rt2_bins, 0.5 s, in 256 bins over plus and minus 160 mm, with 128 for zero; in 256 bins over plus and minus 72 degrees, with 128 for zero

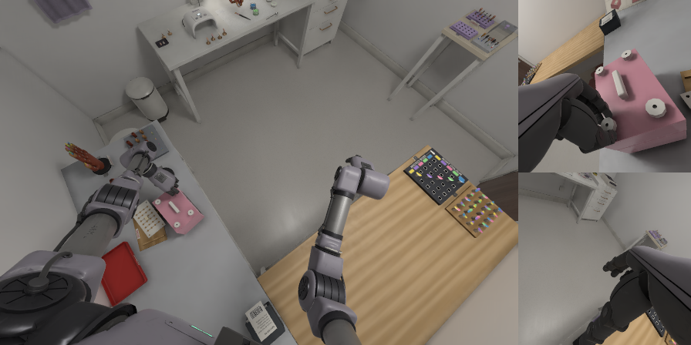R 597 -185 315, 0 0 -100, 100 0 0, 96, tips 15 -12 123, 26 105 124, 5 106 125, -16 106 122, -40 102 103. L 305 500 133, 0 0 -100, 19 98 0, 17, tips 15 -29 124, 22 -61 125, 5 -60 125, -11 -40 64, -27 -38 57. Base. Camera 212 21 1052, 34 14 -93, 38 -93 0

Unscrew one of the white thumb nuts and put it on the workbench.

0 128 128 128 128 128 128 0 128 128 128 128 128 128 128 128 128 128 128 128 128 128 128 129 128 128 128 128 212 251 129 125 127 128 130 127 128 130 127 128 128 125 128 128 126 128 128 128
